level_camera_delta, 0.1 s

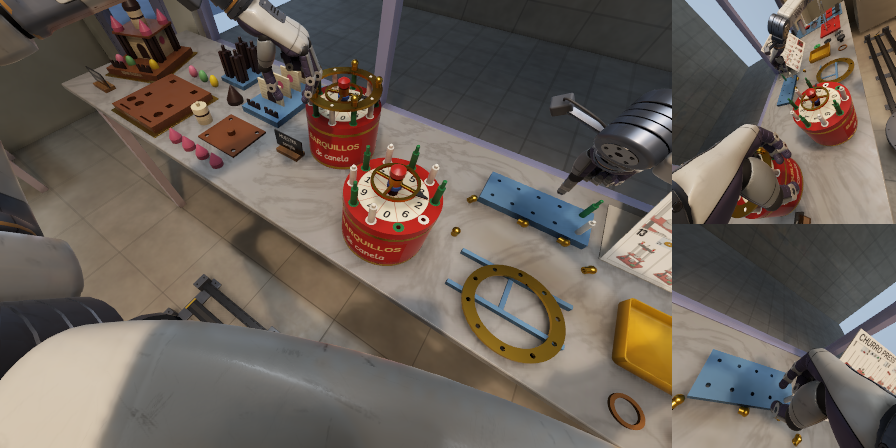R 465 395 352, 5 100 4, 81 -6 59, 9, tips 15 30 124, 15 64 126, 6 43 74, -10 40 66, -21 39 59. L -81 275 466, -1 100 0, -100 -1 0, 33, tips 15 -22 125, 24 -71 126, 6 -71 125, -10 -40 66, -21 -39 60. Camera 550, 0 84 55, 100 0 0

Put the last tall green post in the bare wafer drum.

R564515509500543499501t500500500i499500499m500500500r500500500l500500500 L500500501500500500499t500500500i500500500m500500500r500500500l500500500
